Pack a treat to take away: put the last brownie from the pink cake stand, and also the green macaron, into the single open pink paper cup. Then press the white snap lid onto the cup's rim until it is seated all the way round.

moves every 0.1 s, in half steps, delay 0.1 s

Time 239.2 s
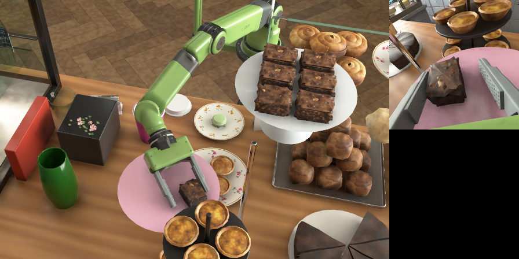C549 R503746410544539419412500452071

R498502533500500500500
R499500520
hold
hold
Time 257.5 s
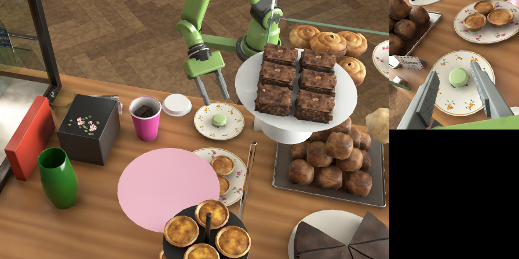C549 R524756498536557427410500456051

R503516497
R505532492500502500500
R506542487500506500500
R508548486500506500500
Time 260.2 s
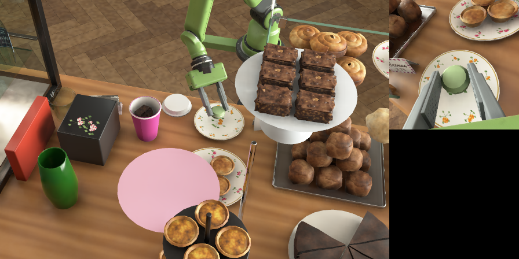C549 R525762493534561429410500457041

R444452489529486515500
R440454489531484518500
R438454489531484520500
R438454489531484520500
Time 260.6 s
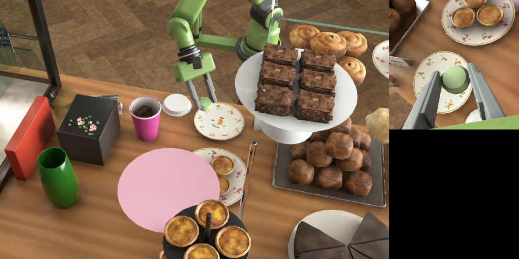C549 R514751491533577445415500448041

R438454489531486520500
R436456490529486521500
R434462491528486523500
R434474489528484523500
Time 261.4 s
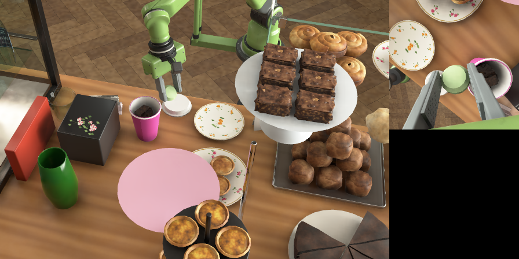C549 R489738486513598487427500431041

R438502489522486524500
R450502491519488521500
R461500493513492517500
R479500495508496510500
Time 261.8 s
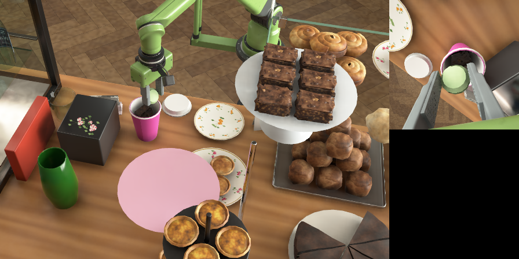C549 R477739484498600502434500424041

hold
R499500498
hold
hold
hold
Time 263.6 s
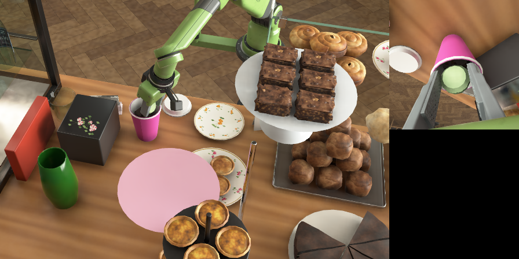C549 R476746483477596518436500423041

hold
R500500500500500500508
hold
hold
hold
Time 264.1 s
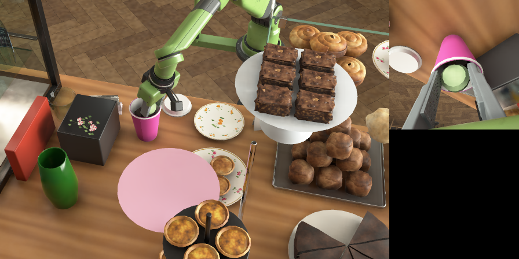C549 R476747483477596518436500423046

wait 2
R500496500
R500490500
R500482500497502499500
R501476502495506493500
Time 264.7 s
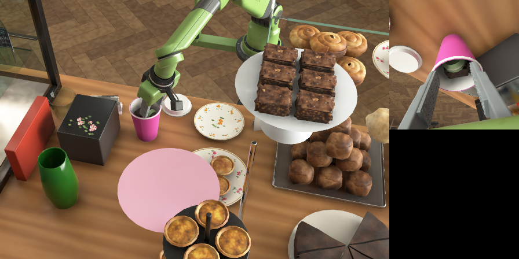C549 R476746483477596519436500423050

R499478503491512488500
R499484503485518484500
R500490504482522481503
R501494504480526480500
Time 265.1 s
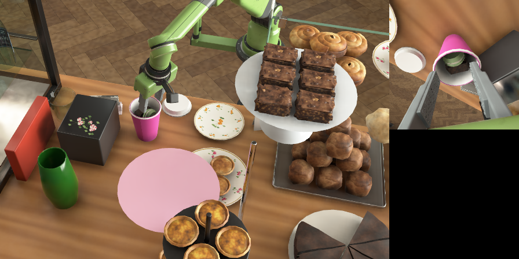C549 R476742483485598514431500428050

R499496503478526481503
R499496503476526481500
R499494503474526482500
R498494501472526483500
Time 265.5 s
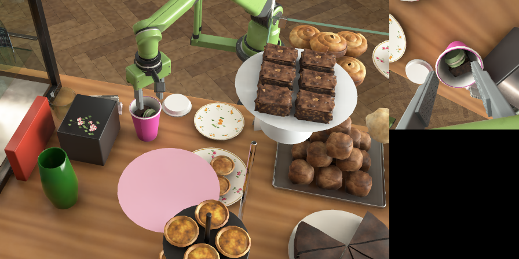C549 R475741484500600501419500441053

R496494501473526485500
R494494502473526487503
R494494502473526487504
R494492500472526487500
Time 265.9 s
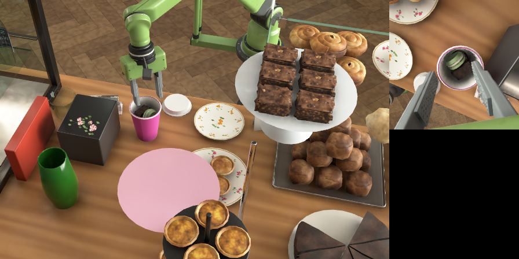C549 R475739484509598481410500456056

R494492500470526490500
R492492501471526492500
R492492501476522492500
R494494500481516495500
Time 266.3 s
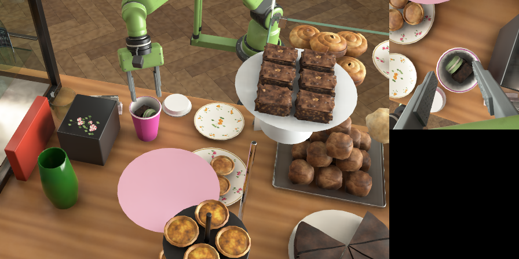C549 R474738484511591460404500473057

R497496499486510497500
R498498501493506498500
hold
R500500500
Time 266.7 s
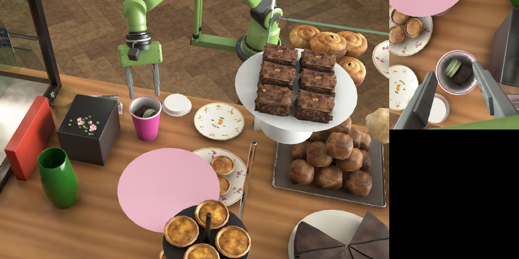C549 R473737484509586451402500482057

hold
R503500501500500500505
R507502508498504501500
R513506518496508500514
R524510536493514498500
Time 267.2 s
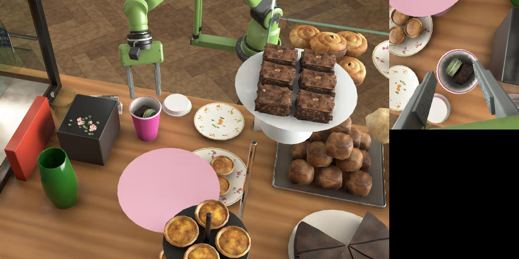C549 R474737485508586450401500484065

R536514550489518498511
R546518564485524499500
R551524571485526499513
R551530572485528499500
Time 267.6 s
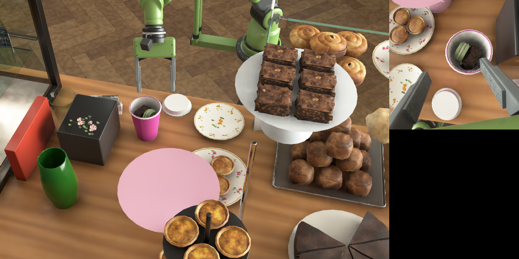C549 R481740495501581442400500497084

R548538569485526501511
R544546565487524501500
R539550558489522500505
R533544547490518502500
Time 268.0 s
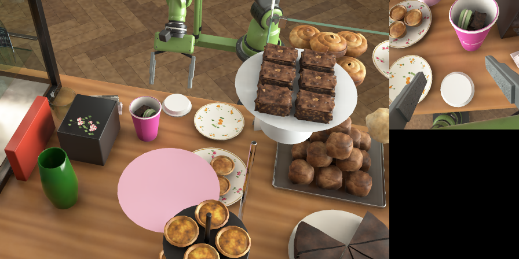C549 R490748509490575435401500515102

R524532536493512503500
R513518518496506501500
hold
hold
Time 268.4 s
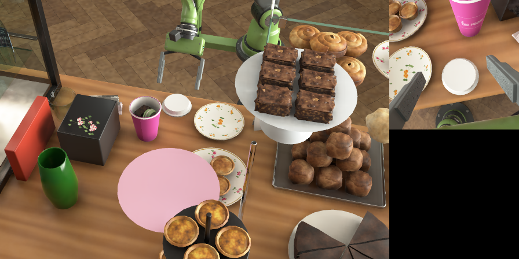C549 R494754515484572432403499523104

hold
hold
R499508498
R499518496
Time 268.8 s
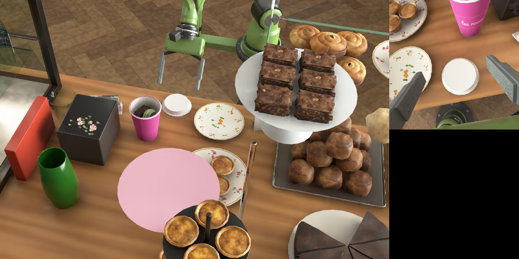C549 R494754515484572432403500522104

R499534492
R498548490500500500497
R498556488
R498554488
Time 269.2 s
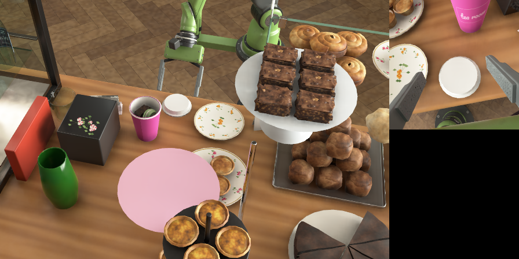C549 R494761513484572432403500522101

R496546491
R497538493
R498528494
R500518496
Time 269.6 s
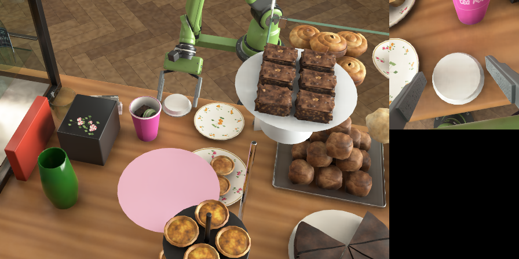C549 R493770511484572432403500522101

R499510498
R499504498
hold
hold
hold
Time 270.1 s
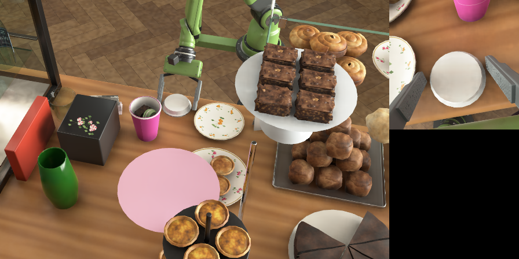C549 R493772511484572432403500522101

R500500500500500500483
hold
hold
hold
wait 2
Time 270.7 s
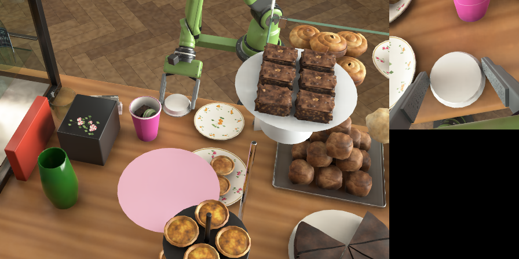C549 R493772511484572432403500522086

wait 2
R500488500
R500472500
R500446500
R497424499498500501500
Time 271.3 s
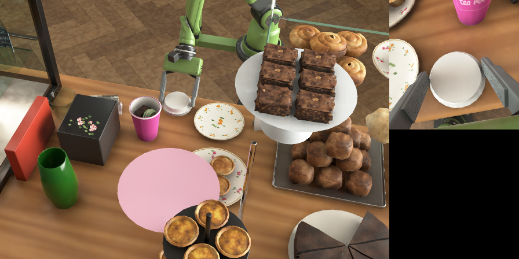C549 R493768511484572432403500522086

R489408489494502500500
R481402479488504502500
R467406463484508504500
R454416453484512504500
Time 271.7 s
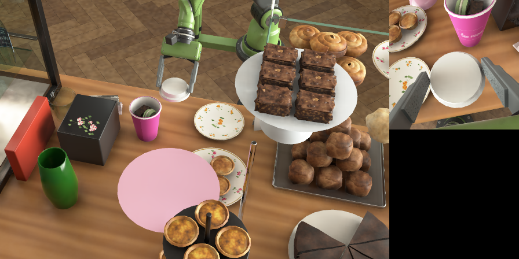C549 R491750508482568429403500524086

R445436446496514500500
R443452445507516497500
R450470453513514495500
R461482466513512495500
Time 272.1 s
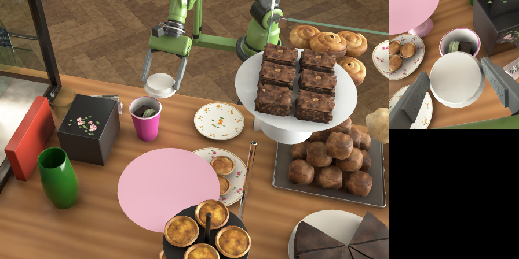C549 R480738498475568431406500533086

R478492481
R491496493504504499500
hold
hold
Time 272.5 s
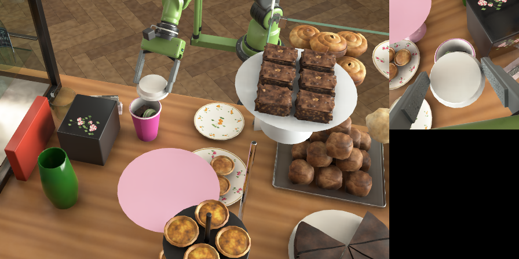C549 R476737495474572436407500537086

hold
R497502493
R494504483
R487508466
R483510455
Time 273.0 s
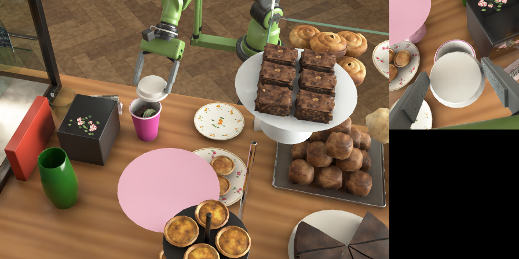C549 R476737493474572436407500537086

R481512451
R484514459
R487518473
R494518485
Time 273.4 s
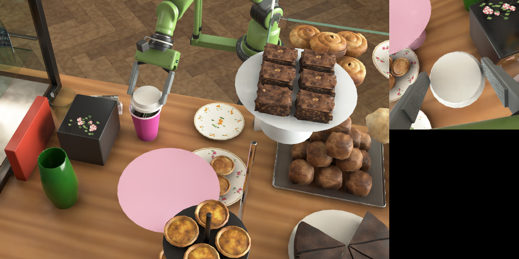C549 R472739485474572436407500537086

R498516494
R499512498
hold
hold
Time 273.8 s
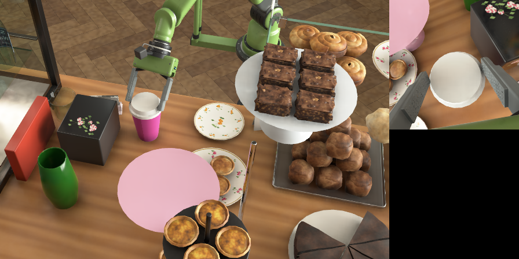C549 R472743482474572436407500537086

hold
R501500502500500500509
hold
hold
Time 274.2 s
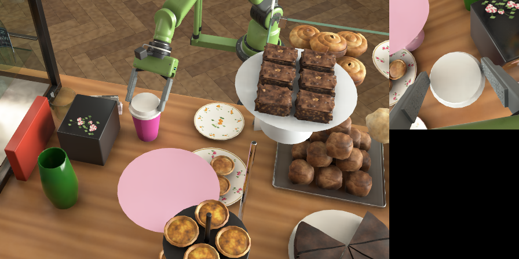C549 R471743482474572436407500537086

hold
hold
hold
R500496500
R500488500
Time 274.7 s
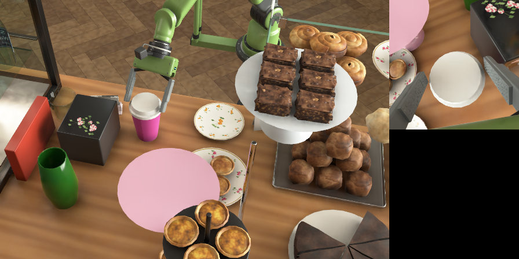C549 R472743483474572436407500537095

R499478498500500500493
R499474498
R499478498500500500474
hold
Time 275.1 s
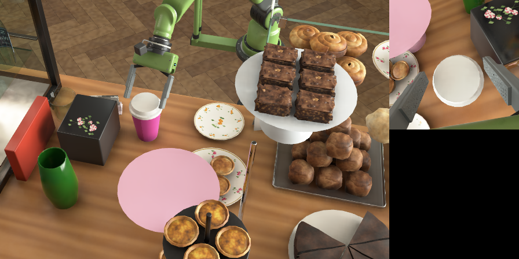C549 R471739482474572436407500537088

R499498496500500500472
R499502496
R499502496
hold
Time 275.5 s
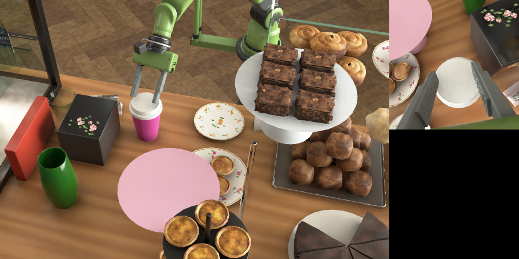C549 R471738482474572436407500537054

hold
hold
R500504500
R500508500
R500514500
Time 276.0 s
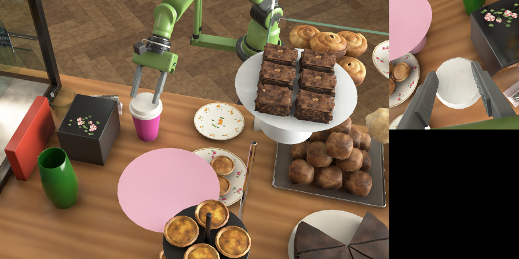C549 R471739482474572436407500537054

R500516500
R500518500
R501518502
R501522502
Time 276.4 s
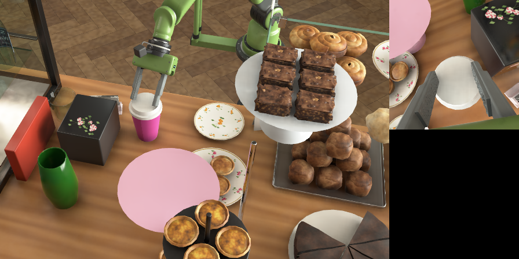C549 R471740482474571435407500537054

R501526502
R501526502
hold
hold
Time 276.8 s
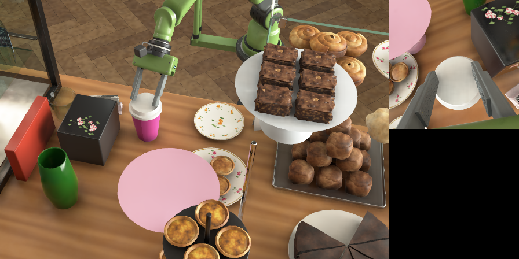C549 R471741481473570434407500537054

R501520504506500498503
R501512504506500498507
R502496506
R504480505504500499509
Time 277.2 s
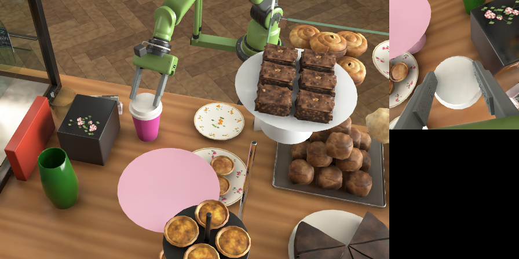C549 R471740482474571435407500537059

R504460505
R503446507500500500508
R506440515
R508436521500500500511
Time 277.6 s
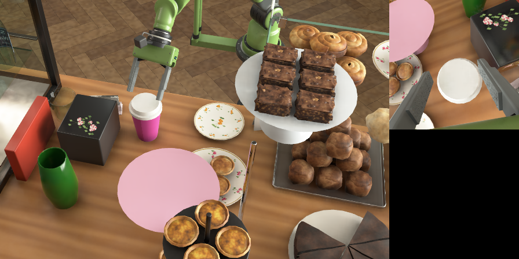C549 R472733483474572435407500537075

R510434526
R511434530500500500507
R511444528
R508458521
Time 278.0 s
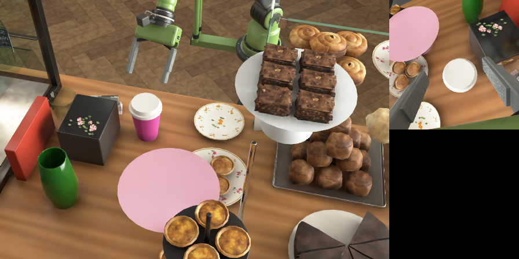C549 R474720489474572435407500537090

R504478511
hold
hold
hold
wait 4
